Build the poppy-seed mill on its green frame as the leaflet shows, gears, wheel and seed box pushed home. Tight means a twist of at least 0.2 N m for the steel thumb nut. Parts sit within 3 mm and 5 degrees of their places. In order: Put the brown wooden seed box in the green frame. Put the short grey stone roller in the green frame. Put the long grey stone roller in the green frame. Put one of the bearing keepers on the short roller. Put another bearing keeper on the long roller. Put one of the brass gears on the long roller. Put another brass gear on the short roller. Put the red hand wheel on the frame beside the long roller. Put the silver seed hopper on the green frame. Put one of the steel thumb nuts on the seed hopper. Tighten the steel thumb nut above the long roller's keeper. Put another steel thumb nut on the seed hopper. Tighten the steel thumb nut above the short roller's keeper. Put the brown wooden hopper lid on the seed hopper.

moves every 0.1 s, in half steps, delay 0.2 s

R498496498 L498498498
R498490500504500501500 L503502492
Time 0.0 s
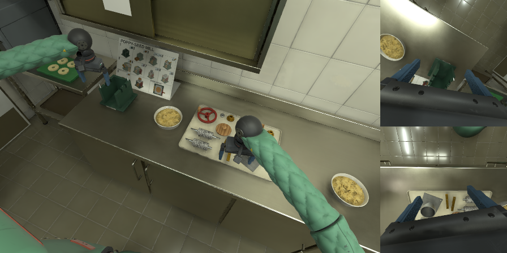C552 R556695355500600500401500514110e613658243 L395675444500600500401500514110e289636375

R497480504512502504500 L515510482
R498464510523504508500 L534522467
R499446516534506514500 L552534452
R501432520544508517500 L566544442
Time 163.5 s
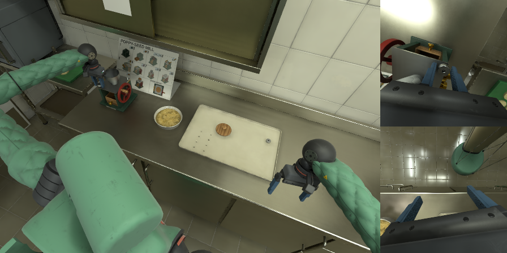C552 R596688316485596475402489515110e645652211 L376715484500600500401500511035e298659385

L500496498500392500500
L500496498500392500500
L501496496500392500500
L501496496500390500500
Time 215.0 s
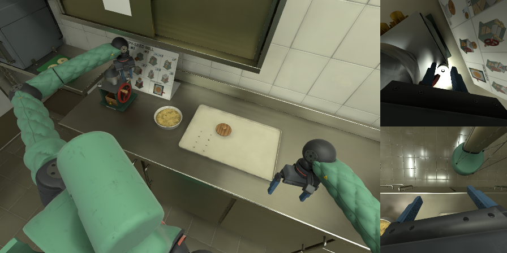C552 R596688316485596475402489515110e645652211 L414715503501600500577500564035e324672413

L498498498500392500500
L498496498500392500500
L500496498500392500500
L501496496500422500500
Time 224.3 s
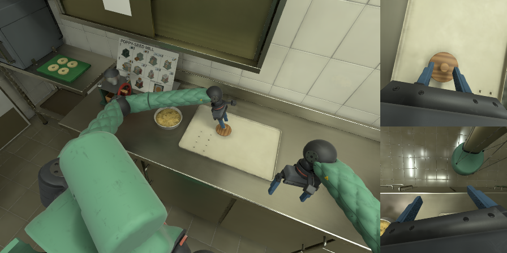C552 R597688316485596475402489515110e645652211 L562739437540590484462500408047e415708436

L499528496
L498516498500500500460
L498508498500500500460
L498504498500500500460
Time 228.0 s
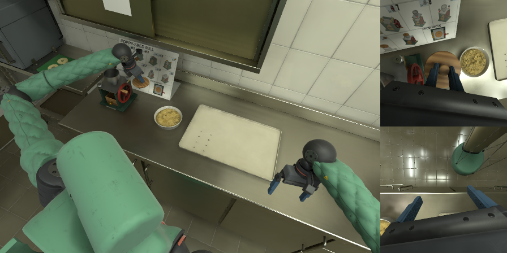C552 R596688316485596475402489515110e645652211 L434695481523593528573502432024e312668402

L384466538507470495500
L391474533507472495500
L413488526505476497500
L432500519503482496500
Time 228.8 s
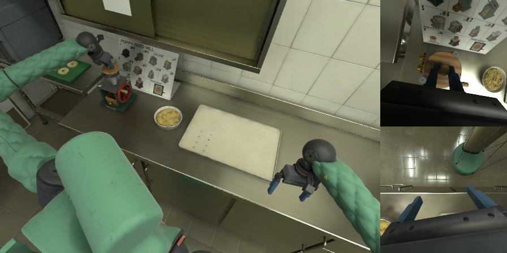C552 R596688316485596475402489515110e645652211 L396689494517590540593500462024e297658384

hold
hold
L503496496
hold
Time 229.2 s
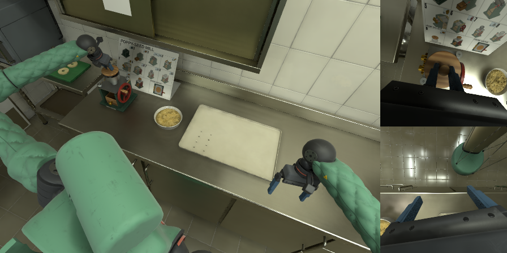C552 R596688316485596475402489515110e645652211 L394691494516590540593500463024e297657383

hold
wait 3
L503494494
hold
hold
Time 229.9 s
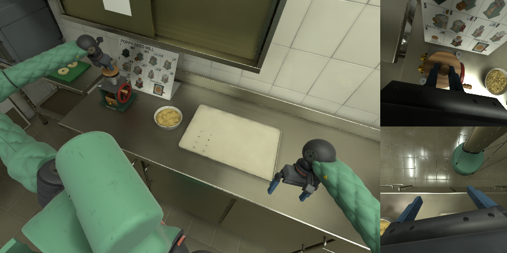C552 R596688316485596475402489515110e645652211 L395691494517590540593500462024e297657383

hold
L503496496
L504500499
L504504499
L502506498
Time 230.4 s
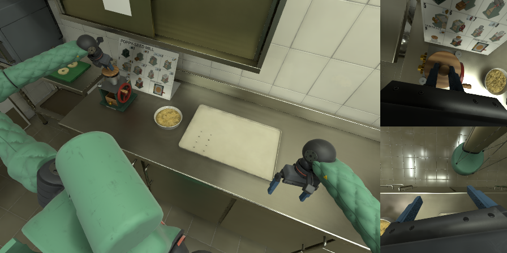C552 R596688316485596475402489515110e645652211 L395691494517590540593500462024e297657384

L501506496
L501506496
L501508496
L500510498
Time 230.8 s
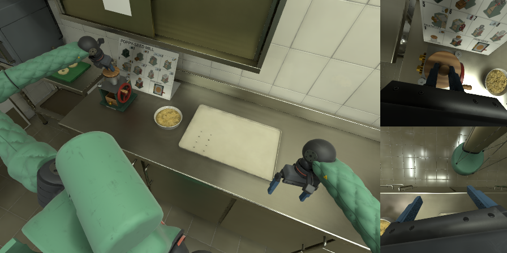C552 R596688316485596475402489515110e645652211 L396693494517590540593500462024e297658384

L502510498
hold
L500496498
hold
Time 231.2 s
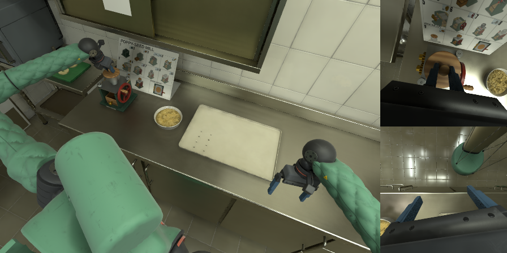C552 R596688316485596475402489515110e645652211 L396695494516590541593500463024e297657383

hold
hold
hold
hold
L503496496500500500520
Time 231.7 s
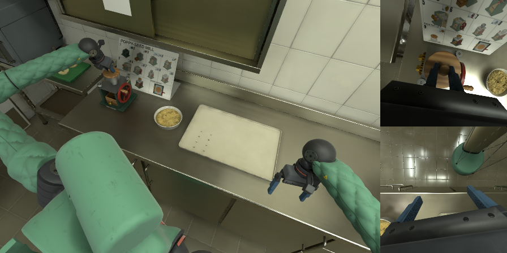C552 R596688316485596475402489515110e645652211 L396695494516590540593500462024e297658383

hold
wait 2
L500496498
L498492498
L499484496500500500526
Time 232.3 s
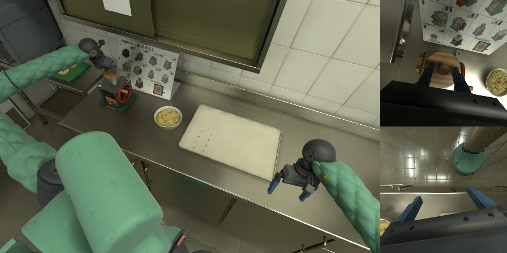C552 R596688316485596475402489515110e645652211 L396695494516590540593500462044e297658384

L489474492
L476468486
L453468476
L430472466
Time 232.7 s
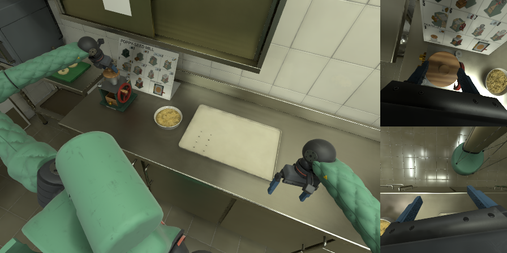C552 R596688316485596475402489515110e645652211 L395692494516590540593500462070e297657383

L412478457
L400484454
L404488454
L413492460e477466429
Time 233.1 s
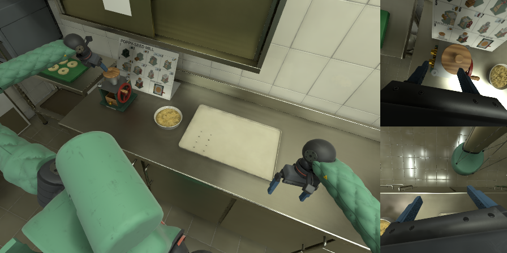C552 R596688316485596475402489515110e645652211 L378687487516590540593500463070e287646365

L436492469e484482449
L458494481
L478496488
hold
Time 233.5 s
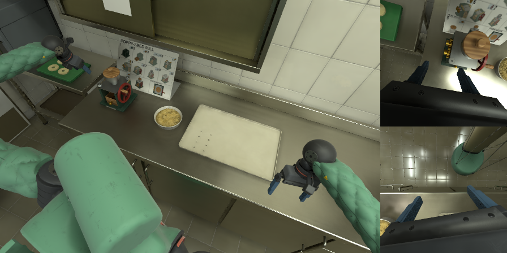C552 R596688316485596475402489515110e645652211 L362686480517590540593500462070e283640351

L501496496
hold
hold
hold
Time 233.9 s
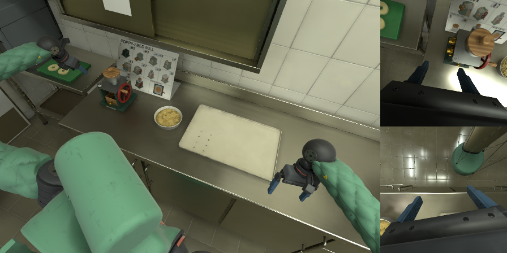C552 R596688316485596475402489515110e645652211 L360686479517590540593500462070e283639350

hold
hold
hold
hold
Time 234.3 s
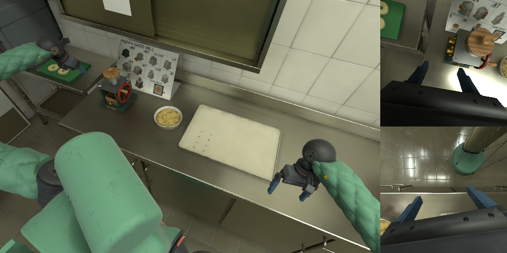C552 R596688316485596475402489515110e645652211 L360686479517590540593500462070e283639350

hold
hold
hold
hold
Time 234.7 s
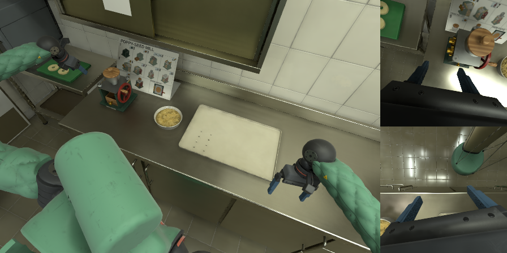C552 R596688316485596475402489515110e645652211 L360686479517590540593500462070e283639350

done
